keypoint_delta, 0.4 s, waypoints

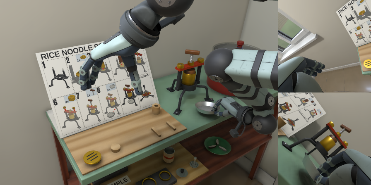R 308 545 771, -30 76 58, -35 -65 67, 0, tips 13 34 103, 20 44 105, 5 44 105, -8 36 47. L -44 228 401, 0 100 0, 95 0 -32, 81, tips 13 10 103, 18 -89 104, 3 -89 105, -11 -90 102. Base. Camera 582, 1 52 86, 100 -2 0

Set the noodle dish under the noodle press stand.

R488505516499501500499501500t502515494i497490495m499492495r500501500 L501499501499501500499501500 B500500499
